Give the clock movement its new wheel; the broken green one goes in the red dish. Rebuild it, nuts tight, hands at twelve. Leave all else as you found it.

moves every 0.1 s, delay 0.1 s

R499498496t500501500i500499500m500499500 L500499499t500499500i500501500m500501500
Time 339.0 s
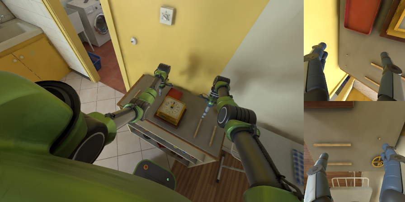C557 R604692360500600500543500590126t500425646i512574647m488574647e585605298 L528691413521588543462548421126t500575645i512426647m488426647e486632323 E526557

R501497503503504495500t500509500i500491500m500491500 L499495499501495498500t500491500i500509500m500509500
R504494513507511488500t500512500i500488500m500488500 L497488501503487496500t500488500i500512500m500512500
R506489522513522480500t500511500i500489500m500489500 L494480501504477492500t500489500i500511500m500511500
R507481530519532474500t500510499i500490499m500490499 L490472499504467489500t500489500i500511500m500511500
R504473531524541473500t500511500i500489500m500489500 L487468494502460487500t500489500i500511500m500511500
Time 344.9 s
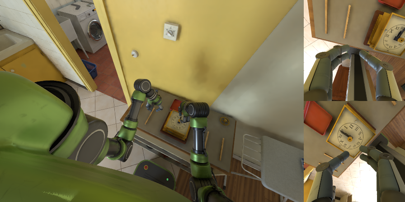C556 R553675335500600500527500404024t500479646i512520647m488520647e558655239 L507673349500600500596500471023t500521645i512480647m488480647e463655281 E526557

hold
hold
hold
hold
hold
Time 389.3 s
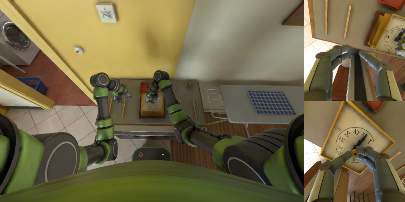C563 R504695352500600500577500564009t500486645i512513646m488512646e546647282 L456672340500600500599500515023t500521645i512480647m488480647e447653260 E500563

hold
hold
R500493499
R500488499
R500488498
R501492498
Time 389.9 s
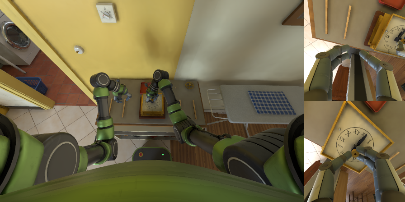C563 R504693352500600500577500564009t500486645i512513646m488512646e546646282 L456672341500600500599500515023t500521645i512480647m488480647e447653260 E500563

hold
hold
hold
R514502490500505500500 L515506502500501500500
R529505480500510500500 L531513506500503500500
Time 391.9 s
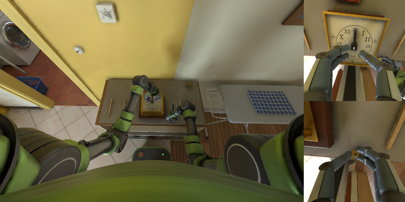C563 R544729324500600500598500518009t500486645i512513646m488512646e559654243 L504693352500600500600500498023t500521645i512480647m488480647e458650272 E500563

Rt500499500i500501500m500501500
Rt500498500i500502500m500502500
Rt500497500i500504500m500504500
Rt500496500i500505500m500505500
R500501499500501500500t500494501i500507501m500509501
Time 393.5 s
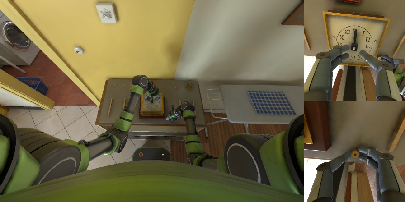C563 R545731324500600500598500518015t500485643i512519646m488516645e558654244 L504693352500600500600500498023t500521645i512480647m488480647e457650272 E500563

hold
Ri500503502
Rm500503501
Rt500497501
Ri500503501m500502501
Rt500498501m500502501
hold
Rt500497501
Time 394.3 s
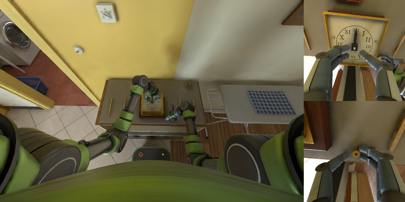C563 R545731324500600500598500518024t500479645i512520646m488520646e559654244 L504693353500600500600500498023t500521645i512480647m488480647e458650272 E500563

Ri500504501m500503501
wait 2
R499493499 L500507500
R500485499i500504502 L500515500
R500484499i500501501 L500518500
Rt500501500i500498500m500499500 L499517499t500496500i500504500m500504500
Ri500497499 L499511499500499500500t500495500i500505500m500505500
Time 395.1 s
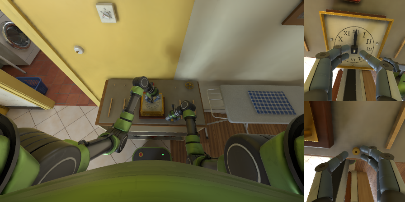C563 R544727324500600500598500518029t500477646i512523648m488522647e559654242 L504698353500600500600500498022t500520645i512481647m488481647e457650272 E500563

Li500505500m500505500
Rm500499499 Lt500495500i500505500m500505500
Rt500501500 L500500499500500500500t500501500i500505500m500501500
Lt500497499i500502499m500502499
L500499499t500494498i500504498m500504498
L500495499t500494498i500502498
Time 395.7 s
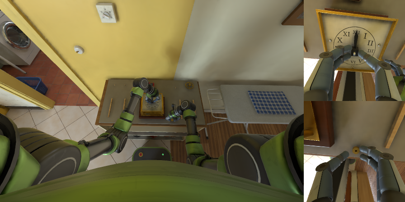C563 R545727324500600500598500518025t500478646i512521647m488520646e559654243 L504700353500600500600500499014t500517646i512486647m488485647e457651272 E500563

L500489499t500495499m500503499
L500483499t500496499i500503499
L500481499
L499485499m500504499
hold
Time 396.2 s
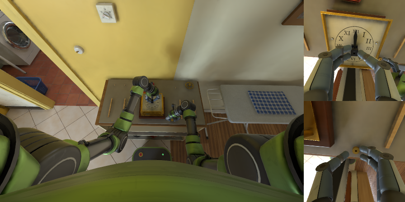C563 R545727324500600500598500518025t500478646i512521647m488520646e559654243 L504694353500600500600500499014t500516646i512485647m488485647e458650272 E500563

Li500504499
hold
L500499499
Lt500495498
hold
hold
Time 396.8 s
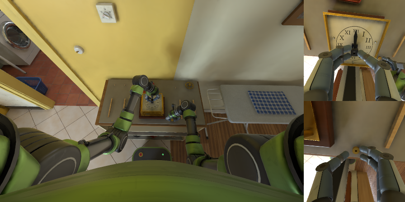C563 R545727324500600500598500518025t500478646i512521647m488520646e559654243 L504693353500600500600500499013t500516645i512485647m488485647e458650272 E500563

R499500499
R498500500
hold
R499499500
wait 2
R500484499 L489496493
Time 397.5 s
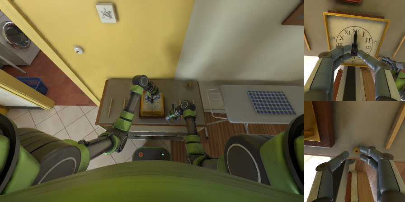C563 R544727324500600500598500518025t500478646i512521647m488520646e559654243 L504693353500600500600500499013t500516645i512485647m488485647e458650272 E500563

R499467499 L477493486500501501500
R498447500 L458497475
R494435502 L443503467
R483434509500502500500 L432510461500501501500
R471439518500503500500 L428514459500501502500
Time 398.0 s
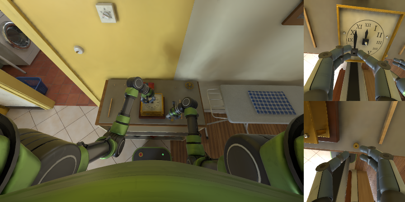C563 R544713325500600500598500518025t500479646i512521647m488520646e558654241 L493693347499600500600501498013t500516645i512485647m488485647e453652265 E500563

R457453529500506500500 L428520458500502502500i500505498m500505498
R447466537500507500500 L431527460
R441476542500509500500 L443542467499501502500
R439482543500509500500 L457557474
R439485543500508501500 L474566484
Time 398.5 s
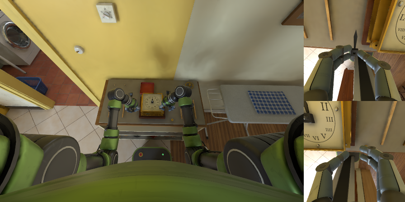C563 R526695338501600500600499509025t500479646i512521647m488520646e557654258 L465704331498600500600502497013t500516645i512486646m488485646e449655245 E500563

R441489541500507501500 L487567491
R451495534500506501500 L495555495
R463502525501506501500 L499541498
R478504514 L500528498
L500521498t500496499i500503499m500503499
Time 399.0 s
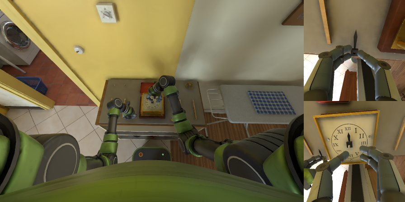C563 R506692352500600499600500500025t500479646i512521647m488520646e550651272 L460727328497600499600503496013t500516645i512486646m488485646e449654244 E500563

L501513498t500499500i500501500m500501500
Lt500501500i500499500m500499500
R501500499500500500500 Lt500502500i500498500m500498500
Lt500504500i500497500m500497500
Lt500505500i500497499
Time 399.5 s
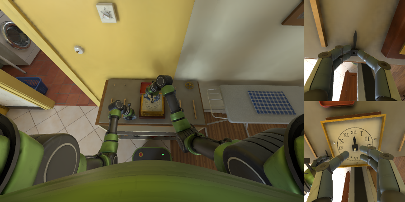C563 R504693353500600500600500499025t500479646i512521647m488520646e550651273 L460731328497600499600503496016t500516645i512483647m488483647e449655245 E500563

Lm500498500
Lt500506501i500498500
Lt500506502m500498500
Lt500506502m500497500
Lt500506502m500498500
L501501499t500507502m500499500
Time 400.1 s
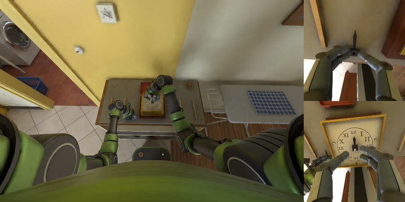C563 R504693353500600500600500499025t500479646i512521647m488520646e550651272 L460731328497600499600503496021t500518644i512481646m488480647e449655245 E500563

Lm500501500
L501501499t500507502
Lt500508502
hold
Lt500509503
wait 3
Lt500509502
hold
Lt500510503
hold
hold
R503511498 L502494499
R503522497 L502487499t500510502
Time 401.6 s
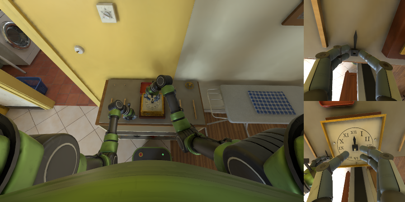C563 R504693353500600500600500499025t500479646i512521647m488520646e550651273 L460730328497600499600503496022t500520646i512481646m488481647e449655245 E500563

R503527497 L502487499
R502523498t500505500i500495500m500497501 Lt500497499m500499500
R501515498t500506500i500494500m500496501 Lt500493498
Rt500506500i500494500m500495500 Lt500493498
Rt500501500i500494500m500494500
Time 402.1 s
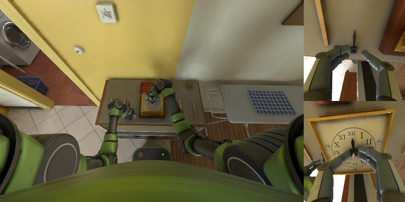C563 R504702353500600500600500499017t500483646i512516647m488517647e551651271 L460727328497600499600503496026t500523646i512481646m488480647e449654244 E500563

Ri500494499m500494499 L500499499t500498500
Ri500499499m500494499
R501499499t500506498i500497499m500498499 Lt500499500
R500494499t500509497i500496498m500498499
R500486499
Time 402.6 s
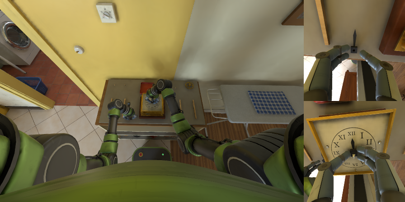C563 R504702353500600500600500499014t500483646i512514647m488514647e551651271 L460727328497600499600503496024t500521646i512481646m488480647e449654244 E500563

R500478499i500495498
R501473499t500507498m500496498
R501479499
R501487499
hold
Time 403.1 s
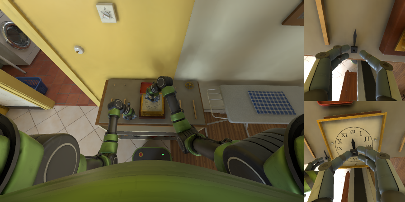C563 R504694353500600500600500499013t500484646i512514647m488515647e550651271 L460727328497600499600503496024t500521646i512481646m488480647e449655244 E500563

hold
hold
R511496502
R524494506
R543497512500501500500
R558503517
